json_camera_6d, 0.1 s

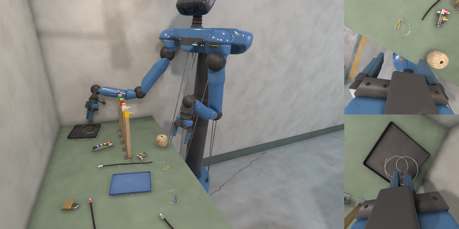R -630 26 1321, -30 94 15, -83 -33 45, 14. L 47 138 1030, -21 94 27, -67 -34 66, 94. Base. Camera 700, 5 -91 -42
{"right": {"position": [-0.630, 0.026, 1.321], "rotation": [-0.470, -0.011, -0.883, -0.830, -0.335, 0.446], "gripper": 0.014}, "left": {"position": [0.047, 0.138, 1.030], "rotation": [-0.714, 0.040, -0.699, -0.668, -0.339, 0.663], "gripper": 0.094}, "base": [0.000, 0.000, 0.000]}

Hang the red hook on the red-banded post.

{"right": {"position": [-0.632, 0.038, 1.324], "rotation": [-0.333, 0.143, -0.932, -0.911, -0.303, 0.279], "gripper": 0.021}, "left": {"position": [0.047, 0.138, 1.030], "rotation": [-0.714, 0.040, -0.699, -0.668, -0.339, 0.663], "gripper": 0.094}, "base": [0.000, 0.000, 0.000]}
